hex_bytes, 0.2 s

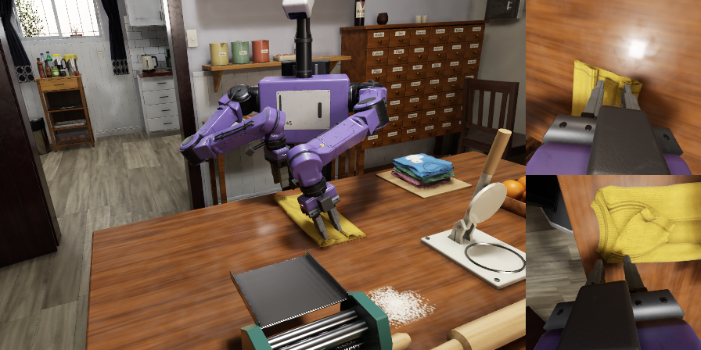R 39 456 1135, 11 99 5, 45 -1 -89, 36. L 157 498 873, 33 95 1, -88 31 -37, 34. Base. Camera 531, -2 35 93, 100 5 0

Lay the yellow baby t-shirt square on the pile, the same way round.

8008008008008008009D380779A7DC7A17FC7F8A45800800800
